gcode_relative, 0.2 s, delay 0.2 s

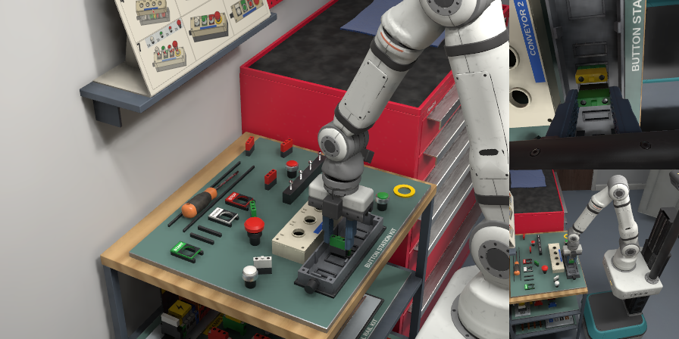R 391 -66 866, 1 0 -100, -100 -1 -1, 33. Base. Camera -116 1024 1799, 45 -71 -54, -85 -52 -3

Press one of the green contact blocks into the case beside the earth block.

G91 G1 X0.3 Y-0.3 Z-1.2 A0.0 B0.0 C0.0 S0.0
